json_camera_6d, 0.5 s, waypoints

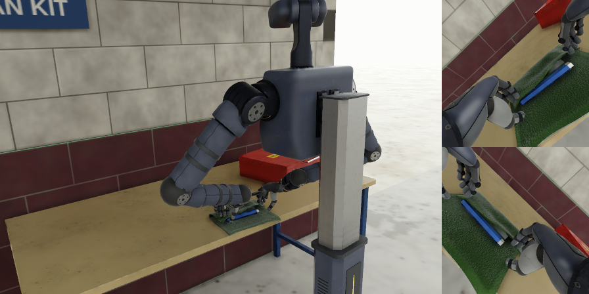R 196 259 1580, -17 89 43, -74 -40 54, 29, tips 15 25 125, 21 69 125, 4 69 125, -13 69 121, -28 72 110. L 33 289 1476, -7 87 49, 40 48 -78, 30, tips 15 -24 124, 21 -69 125, 4 -70 125, -12 -70 122, -28 -72 110. Base. Camera 697, -4 -97 -25
{"right": {"position": [0.196, 0.259, 1.580], "rotation": [-0.651, 0.224, -0.726, -0.740, -0.402, 0.539], "gripper": 0.029, "thumb": [0.015, 0.025, 0.125], "index": [0.021, 0.069, 0.125], "middle": [0.004, 0.069, 0.125], "ring": [-0.013, 0.069, 0.121], "little": [-0.028, 0.072, 0.110]}, "left": {"position": [0.033, 0.289, 1.476], "rotation": [0.913, -0.142, 0.382, 0.401, 0.480, -0.780], "gripper": 0.030, "thumb": [0.015, -0.024, 0.124], "index": [0.021, -0.069, 0.125], "middle": [0.004, -0.070, 0.125], "ring": [-0.012, -0.070, 0.122], "little": [-0.028, -0.072, 0.110]}, "base": [0.000, 0.000, 0.000]}

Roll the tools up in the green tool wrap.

{"right": {"position": [0.210, 0.266, 1.564], "rotation": [-0.650, 0.224, -0.726, -0.740, -0.403, 0.539], "gripper": 0.037, "thumb": [0.015, 0.021, 0.125], "index": [0.021, 0.072, 0.125], "middle": [0.004, 0.073, 0.125], "ring": [-0.013, 0.074, 0.121], "little": [-0.028, 0.076, 0.110]}, "left": {"position": [0.046, 0.296, 1.459], "rotation": [0.913, -0.142, 0.382, 0.401, 0.480, -0.780], "gripper": 0.037, "thumb": [0.015, -0.022, 0.124], "index": [0.021, -0.073, 0.125], "middle": [0.004, -0.073, 0.125], "ring": [-0.012, -0.073, 0.122], "little": [-0.028, -0.075, 0.110]}, "base": [0.000, 0.000, 0.000]}
